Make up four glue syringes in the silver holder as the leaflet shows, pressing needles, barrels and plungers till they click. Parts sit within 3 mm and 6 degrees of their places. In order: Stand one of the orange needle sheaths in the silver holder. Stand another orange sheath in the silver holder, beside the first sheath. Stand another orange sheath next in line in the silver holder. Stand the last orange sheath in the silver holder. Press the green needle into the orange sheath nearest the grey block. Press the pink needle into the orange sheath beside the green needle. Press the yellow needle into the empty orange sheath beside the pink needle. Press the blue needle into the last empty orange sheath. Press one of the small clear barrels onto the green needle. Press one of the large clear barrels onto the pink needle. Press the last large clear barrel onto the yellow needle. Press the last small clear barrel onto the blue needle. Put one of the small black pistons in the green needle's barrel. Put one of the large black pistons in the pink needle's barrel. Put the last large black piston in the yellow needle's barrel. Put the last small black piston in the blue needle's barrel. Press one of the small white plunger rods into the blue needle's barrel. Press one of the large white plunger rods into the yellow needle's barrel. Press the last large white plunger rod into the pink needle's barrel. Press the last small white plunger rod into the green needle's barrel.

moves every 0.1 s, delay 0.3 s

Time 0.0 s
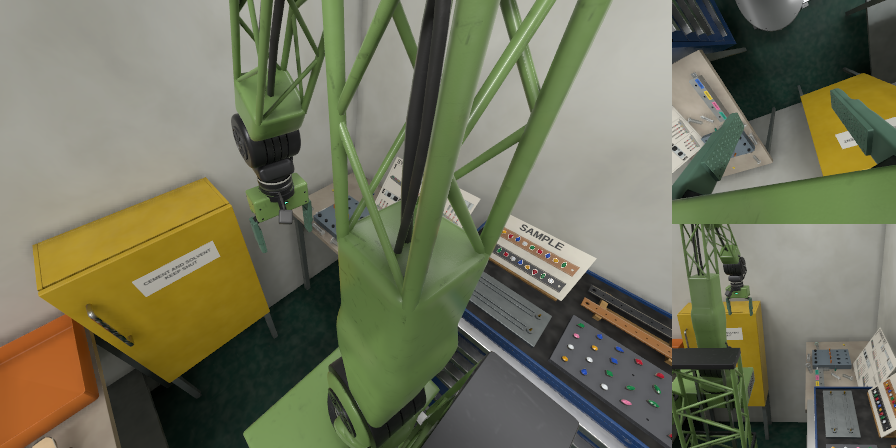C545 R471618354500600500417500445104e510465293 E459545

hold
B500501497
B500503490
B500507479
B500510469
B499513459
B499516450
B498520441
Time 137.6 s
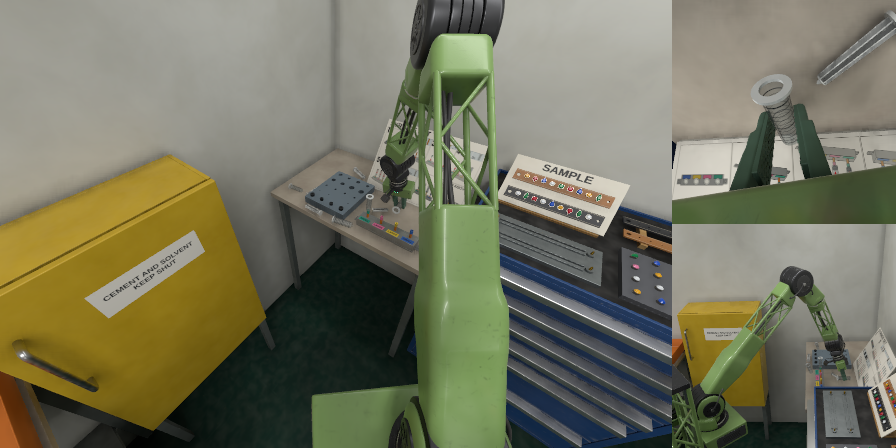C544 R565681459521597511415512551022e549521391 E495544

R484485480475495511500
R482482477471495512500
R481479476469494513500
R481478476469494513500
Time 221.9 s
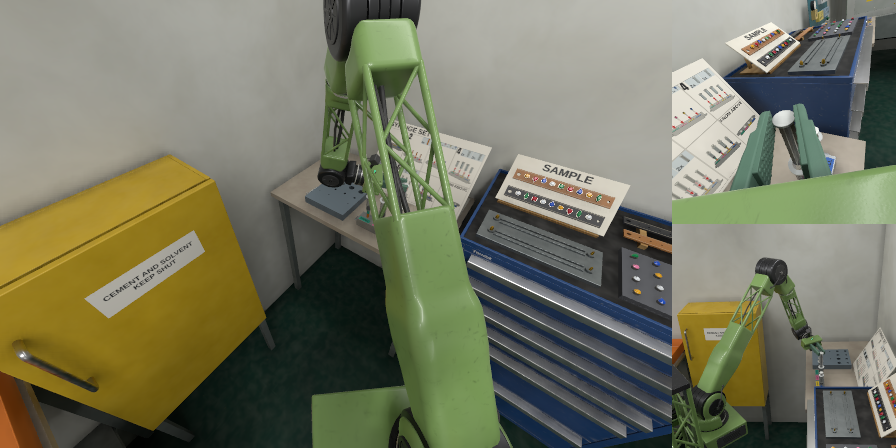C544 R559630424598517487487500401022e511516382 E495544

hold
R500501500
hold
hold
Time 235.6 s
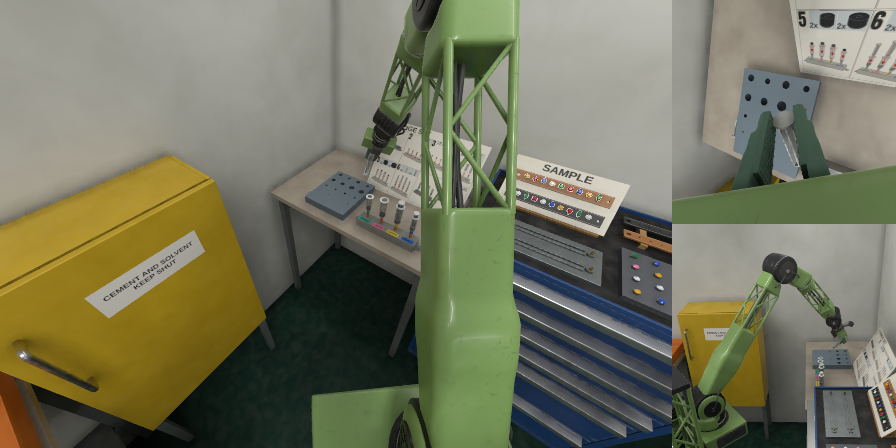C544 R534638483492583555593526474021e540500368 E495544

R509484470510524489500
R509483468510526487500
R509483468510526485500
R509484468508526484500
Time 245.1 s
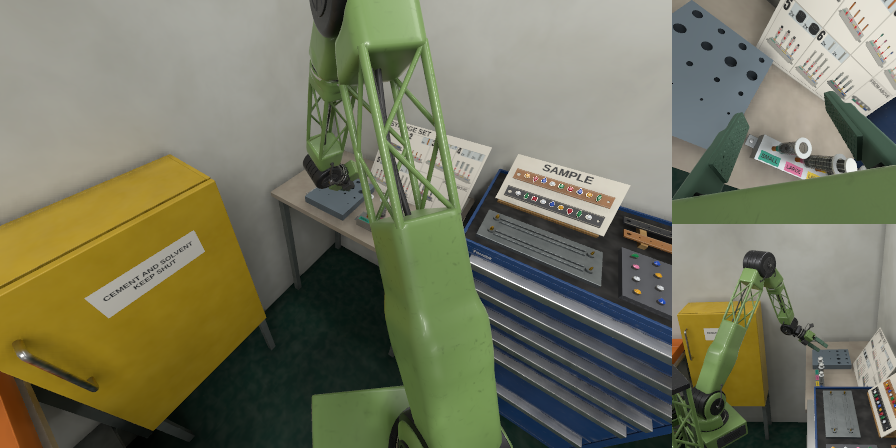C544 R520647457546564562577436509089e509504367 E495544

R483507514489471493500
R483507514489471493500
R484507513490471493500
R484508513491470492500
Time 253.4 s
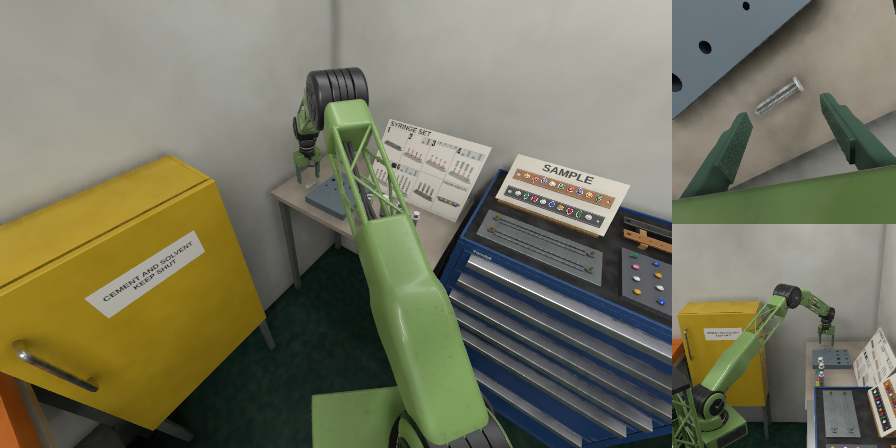C544 R468679506498600504410500457079e499556409 E495544

R498497497504530500500
R498497496504530500500
R497498496505529499460
R497496496505529499460
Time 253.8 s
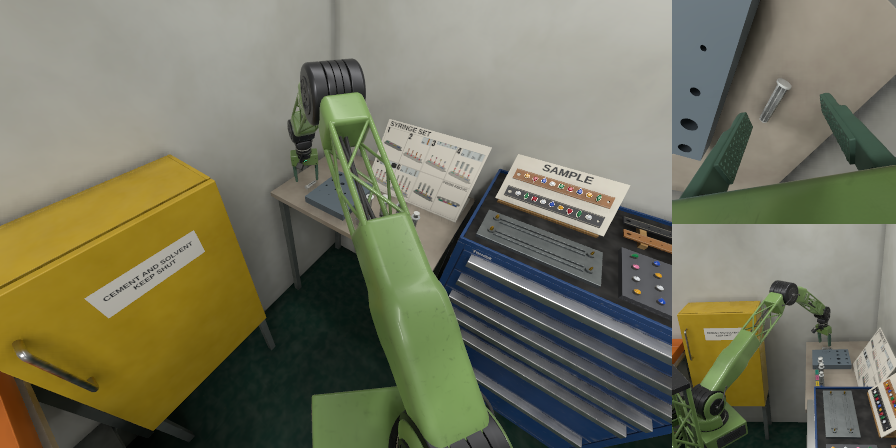C544 R467678505502599511400502500079e496552406 E495544

R497497497504529500461
R498499497504526500500
R498500497503522499500
R498503498502514499500
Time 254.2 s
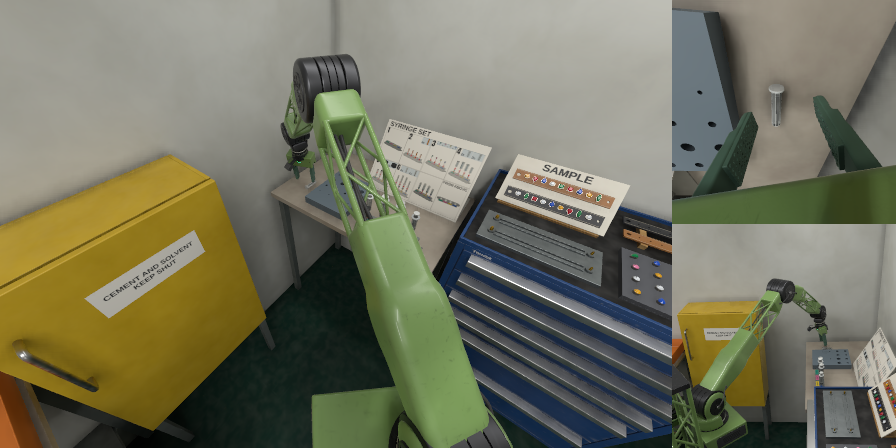C544 R466677503509598516409501542051e493549403 E495544

R499506499501507500500
R500506499
R500504500500501500500
hold
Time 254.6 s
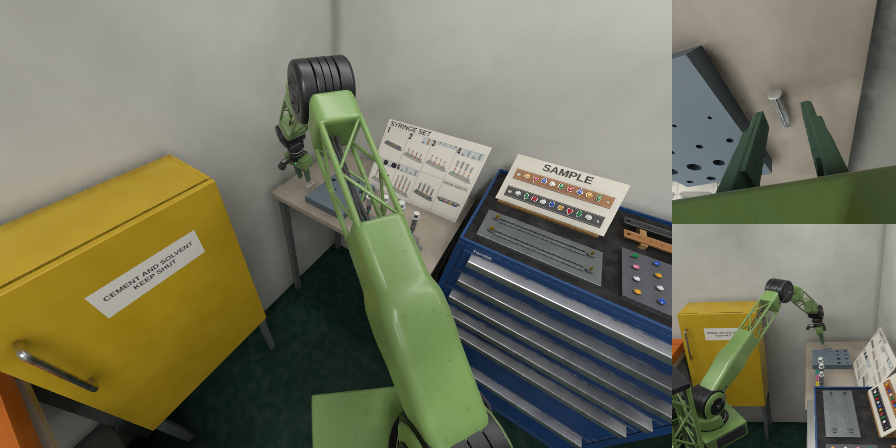C544 R465678502513598516421500562037e491550403 E495544

hold
R502506498500498500488
R504513497500497501500
R504518497499497501500
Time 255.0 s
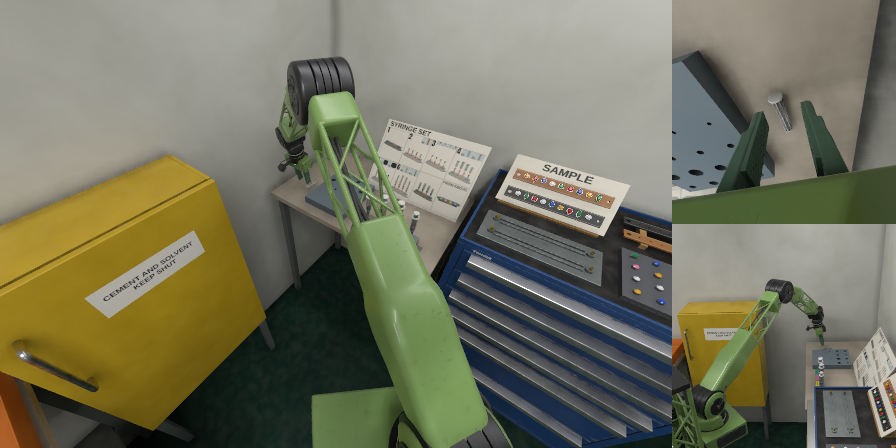C544 R465679502513598516422500562037e491551403 E495544

R503519497
R501517498
R501513499
R501508500
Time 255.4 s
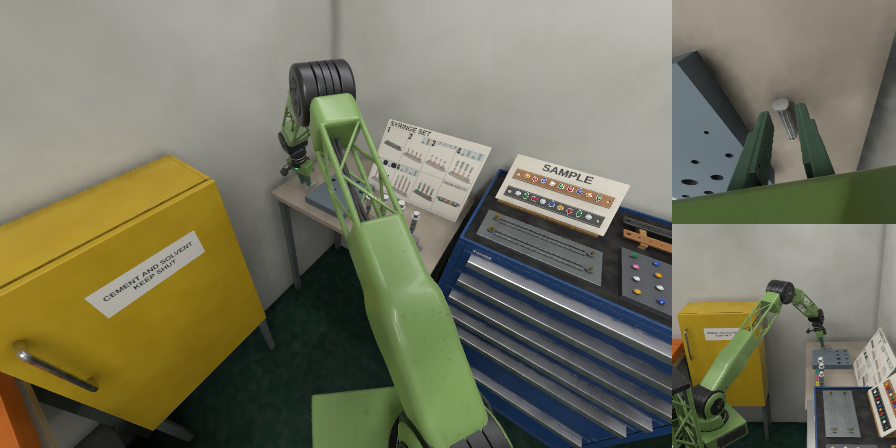C544 R467686501512598516420500559025e491553405 E495544

R500504501
hold
R500500500
R500500500500499500474
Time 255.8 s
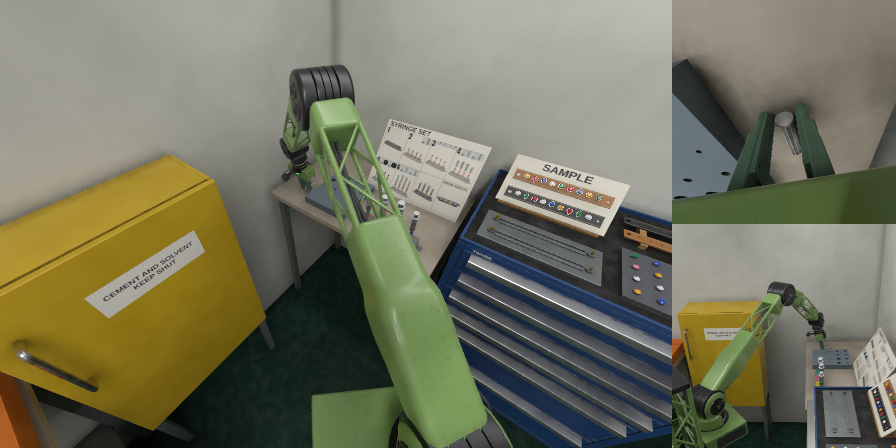C544 R467690501512598516420500559025e491555406 E495544

R500500500
R500500500500500500500
hold
hold
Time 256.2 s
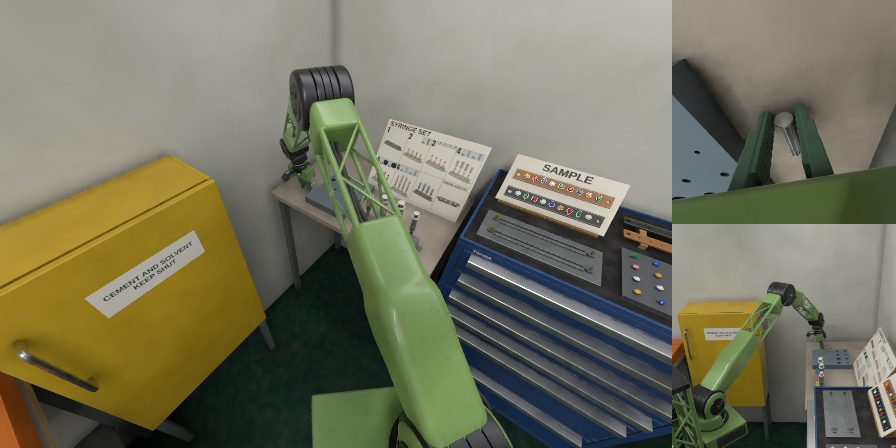C544 R467690501512598516419500559018e491555406 E495544

hold
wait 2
R500495500
R500490499
R504481496498501503500
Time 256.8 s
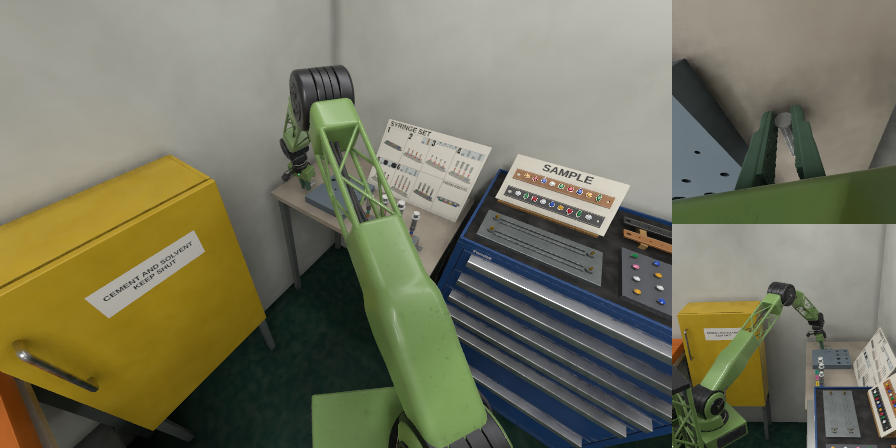C544 R467690501512598516419500559017e491555406 E495544

R509474490494502506500
R518468482489503511500
R524465474485504515500
R530465469483504518500
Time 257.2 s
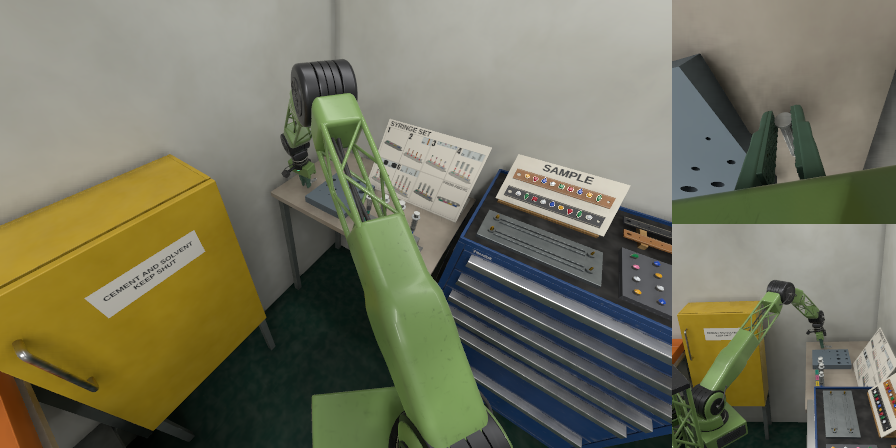C544 R469681498506599511421498561017e494550404 E495544

R531465467482504519500
R532468466482505519500
R533469466482505519500
R534469465482505519500
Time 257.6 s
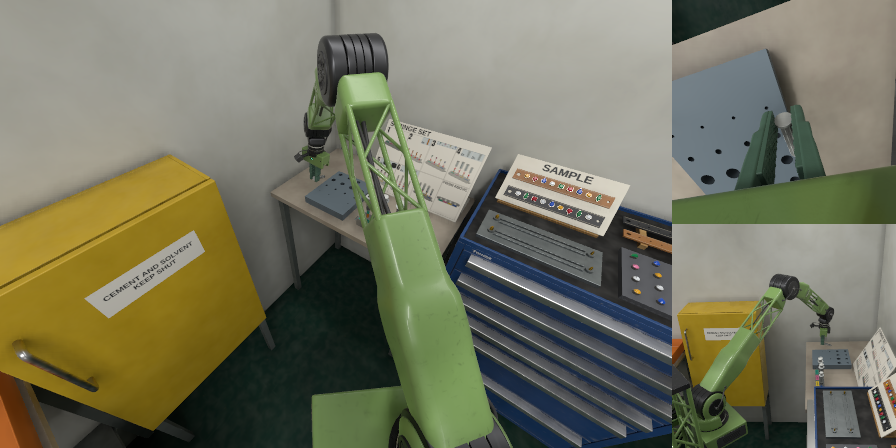C544 R480668486484598491425494566017e512538401 E495544

R534469465481504519500
R534469465481504518500
R535470465481504518500
R535471464482505519500
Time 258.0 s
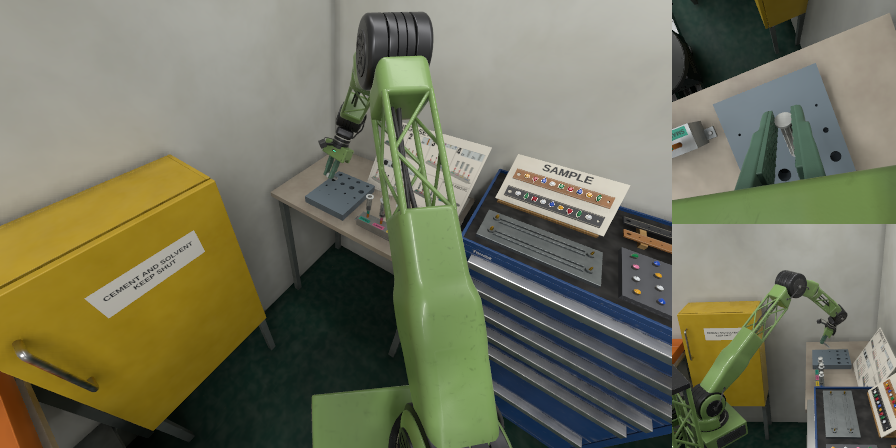C544 R496653470455583468433492573017e530531399 E495544

R535471465482505519500
R536471465482504519500
R537474465482504519500
R536480466483504517500
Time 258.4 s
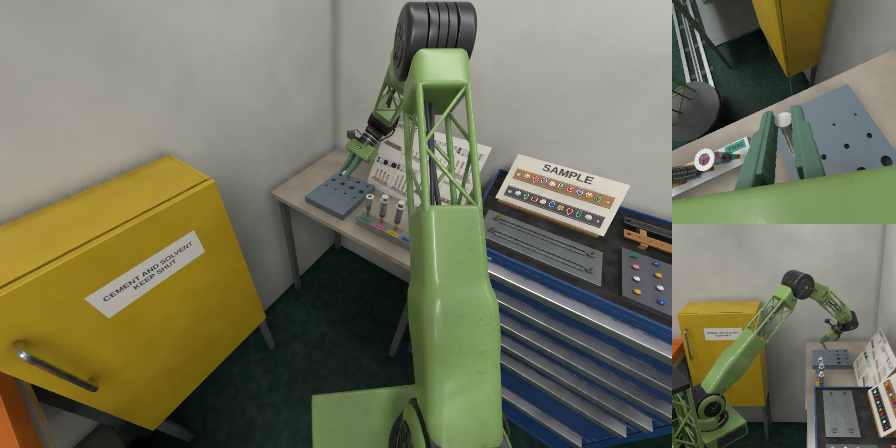C544 R510640455433558454440494580017e547528397 E495544

R532487470485503515500
R521496480490502511500
R512503489494501506500
R505505495
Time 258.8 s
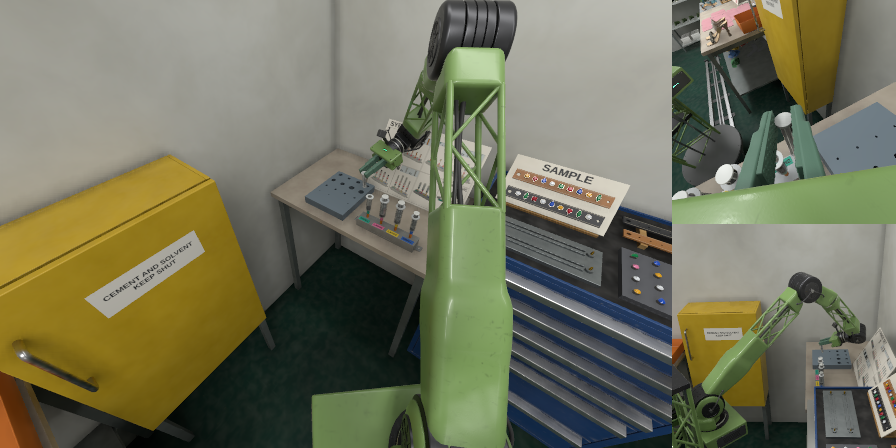C544 R524633442420530449446499584017e562528396 E495544

R502505498
hold
hold
hold
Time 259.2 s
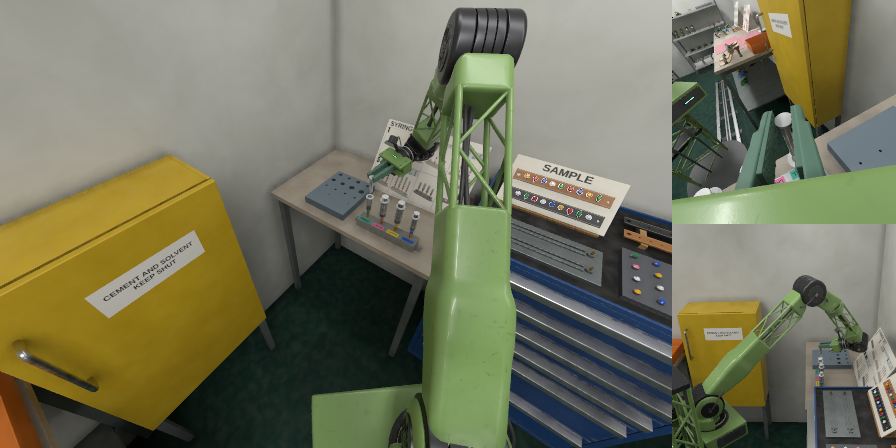C544 R526634440419526448446500584017e566531398 E495544

R501504500
R501508500501500501500
R500510500
R500509500
R500507500
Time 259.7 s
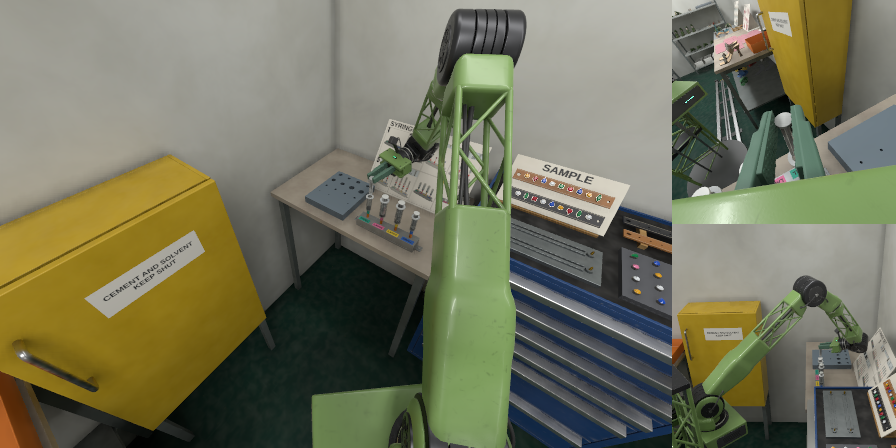C544 R526636440419526448446500584017e566532399 E495544

R500505500
hold
hold
hold
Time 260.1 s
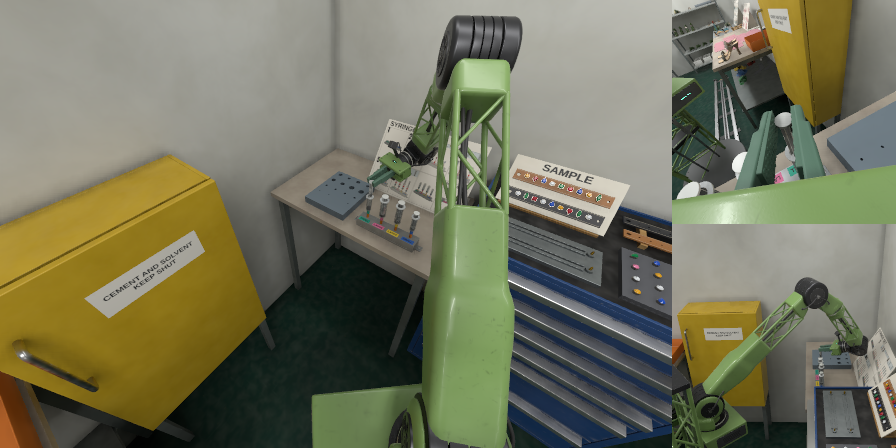C544 R526639440418526448446499584017e566534400 E495544

R500509500
R500519500
R500524501
R500521501
R500515500
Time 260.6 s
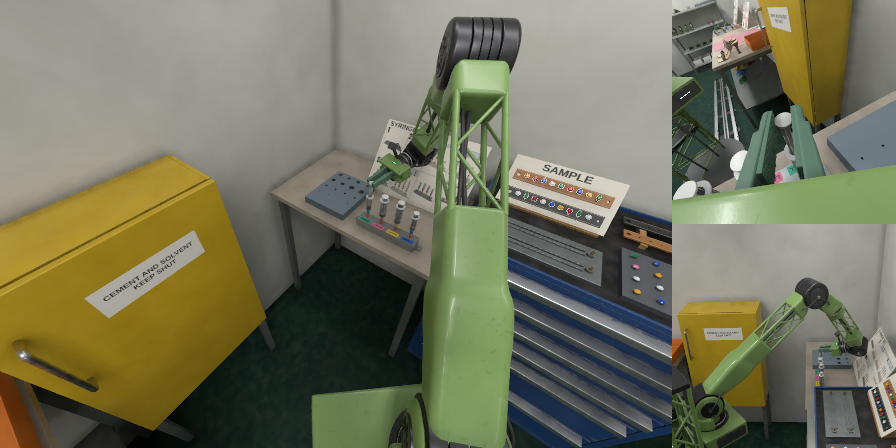C544 R526643440418526448446499584017e566536402 E495544

R500510500
R500507500
R500506500
R500506500
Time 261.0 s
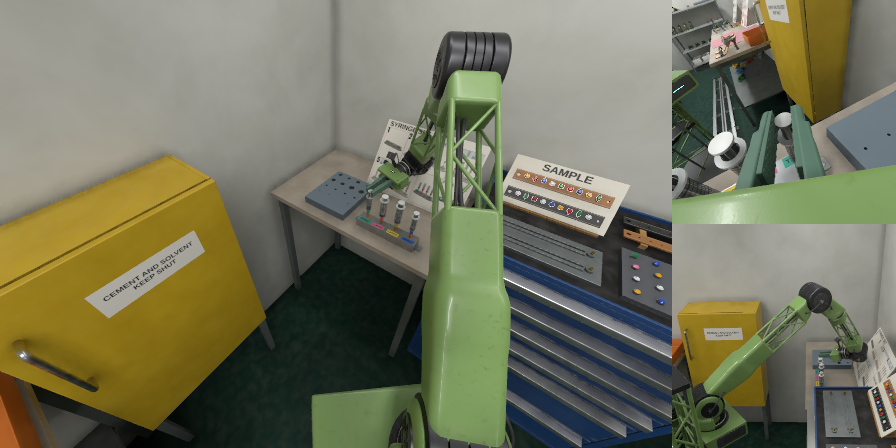C544 R526650440418526448446499584017e567541405 E495544

R500508500
hold
hold
hold
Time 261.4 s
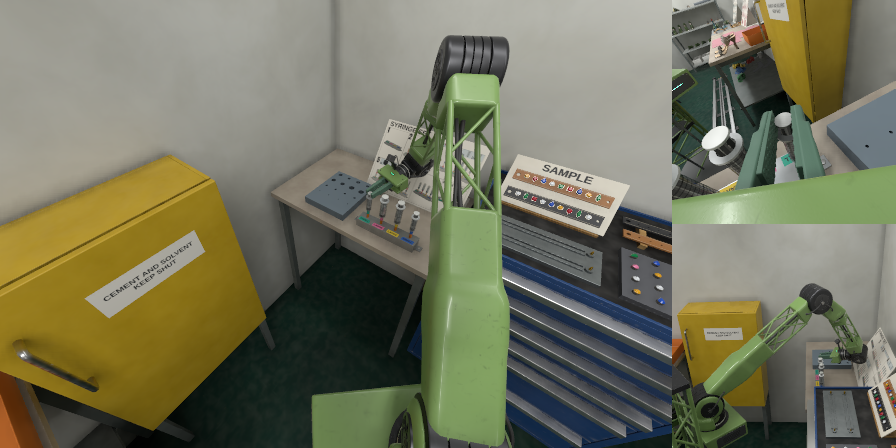C544 R526651440418525448446499584017e567542406 E495544

R499502500
R499498500
R499497500
hold
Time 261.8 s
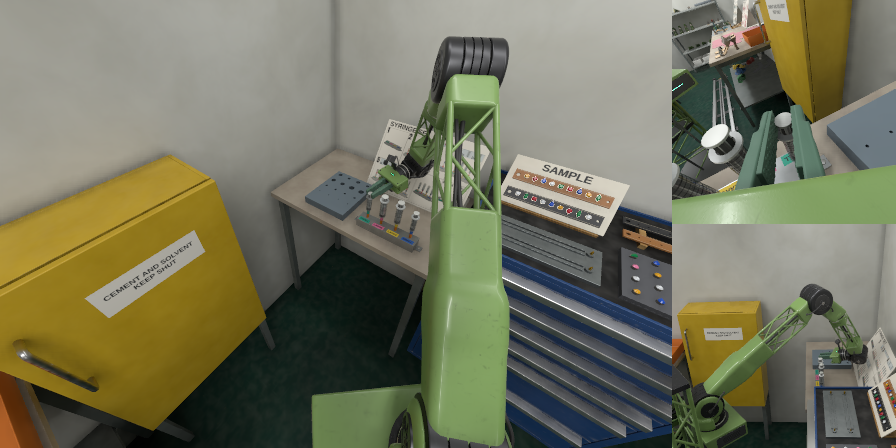C544 R526651440418525448446499584017e567542406 E495544

hold
R500499500
hold
hold
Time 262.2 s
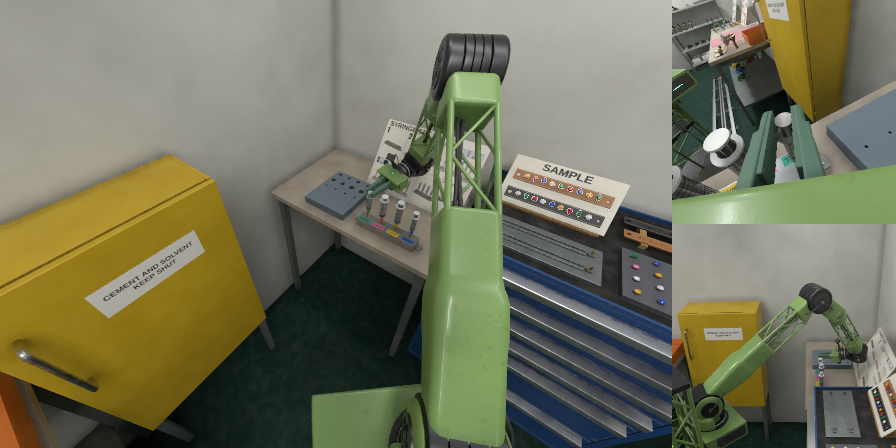C544 R526650440418526448446499584017e567541405 E495544

R500501500
R500502500
hold
R500501500500500500514
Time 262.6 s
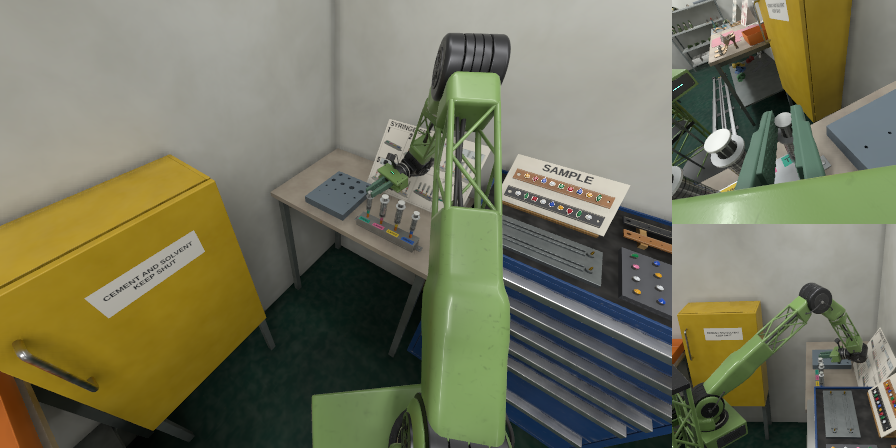C544 R526650440418526448446499584017e567541405 E495544

hold
hold
hold
hold
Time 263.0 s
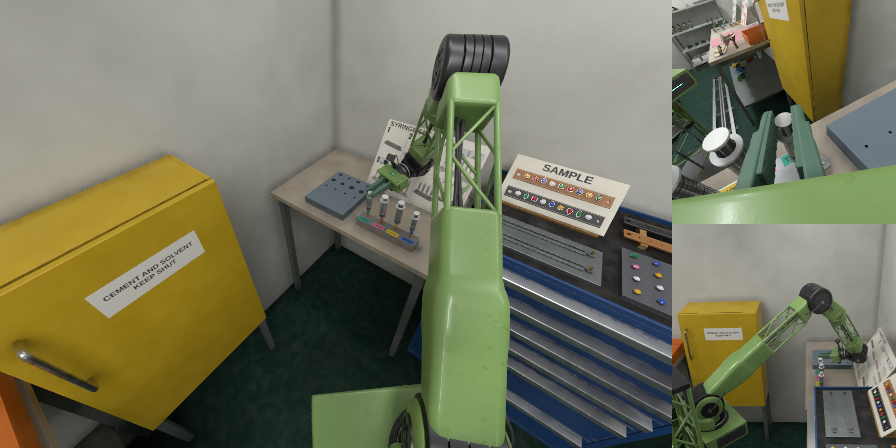C544 R526651440418526448446499584030e567541405 E495544

hold
hold
R502495501
R504490503501499500500
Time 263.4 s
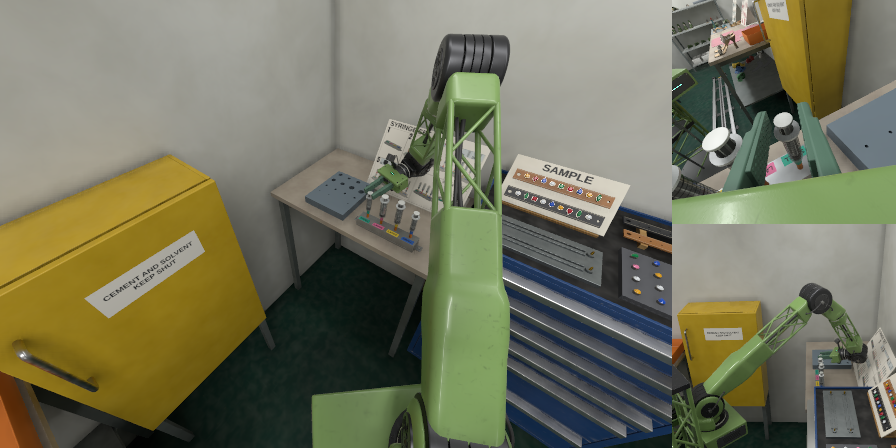C544 R526651440418526448446499584031e567541405 E495544

R508485507503496498500
R512482514506492494540
R518482522510487489540
R523483528514482485540
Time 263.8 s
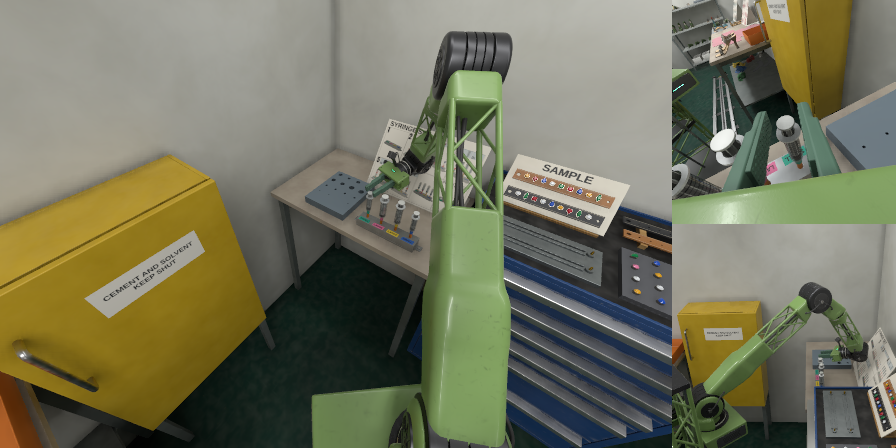C544 R528647442420528447444498583031e567539404 E495544

R524485530515480484540
R521487527513482486540
R514492519509488490534
R508496511505493494500
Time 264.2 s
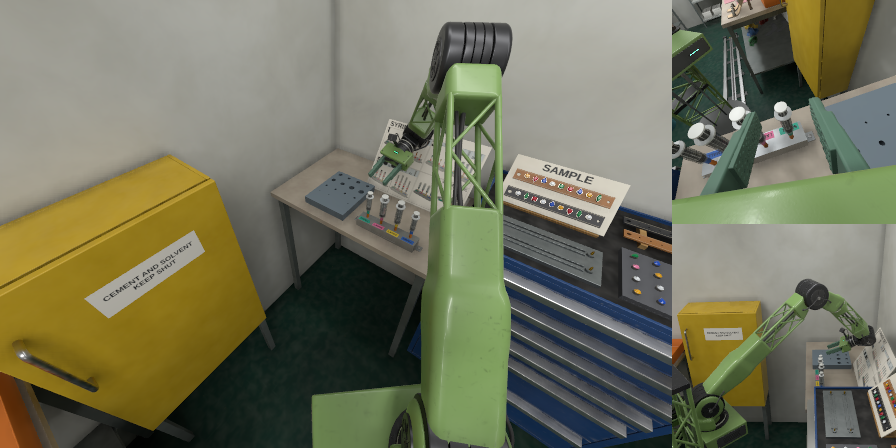C544 R537639453441552438426497567069e562535402 E495544

R503498504
hold
R500500500
hold
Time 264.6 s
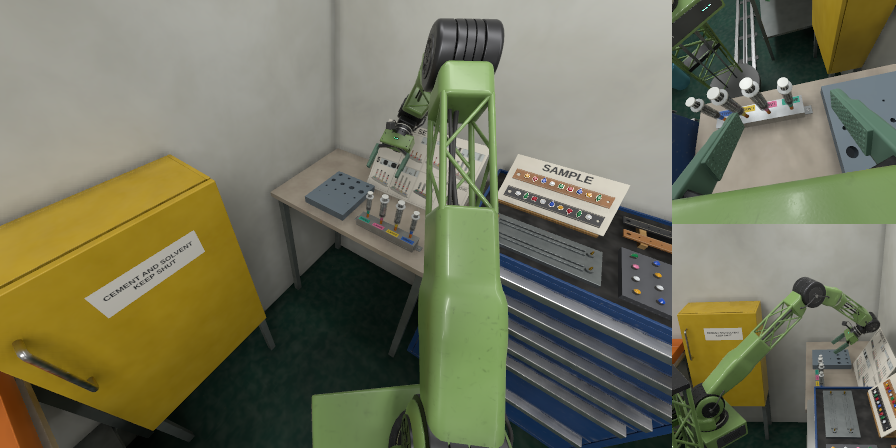C544 R541637458455562436418499557103e559535402 E495544

hold
hold
hold
hold
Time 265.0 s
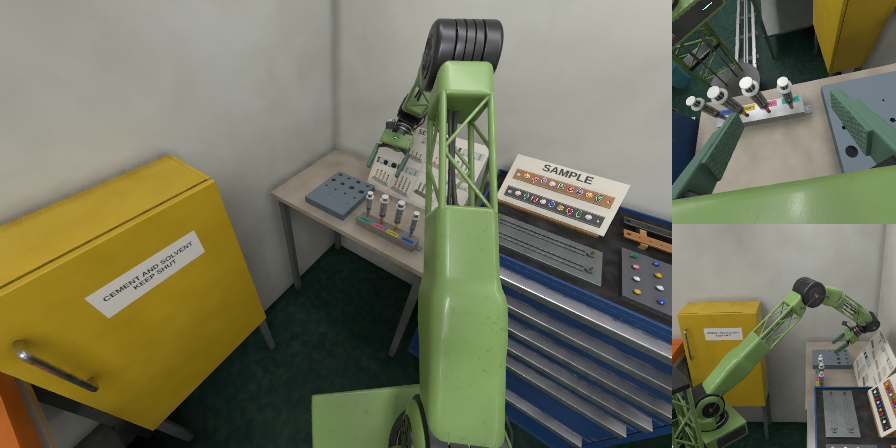C544 R541637458455562436418499557103e559535402 E495544

hold
hold
hold
hold
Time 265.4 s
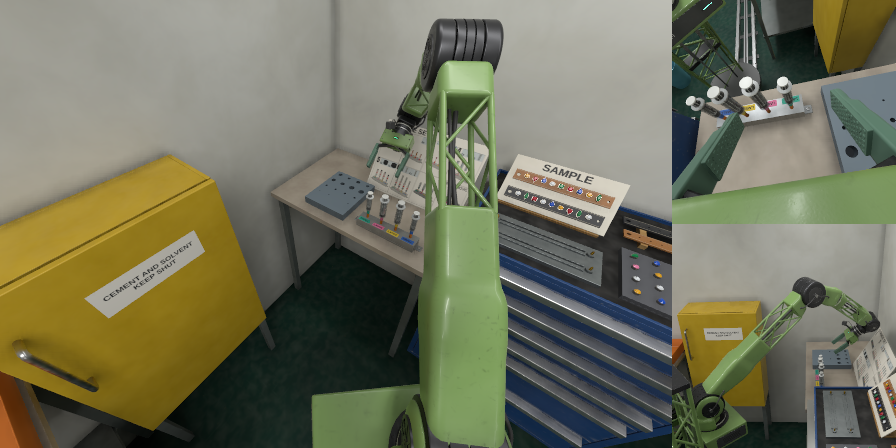C544 R541637458455562436418499557103e559535402 E495544

done
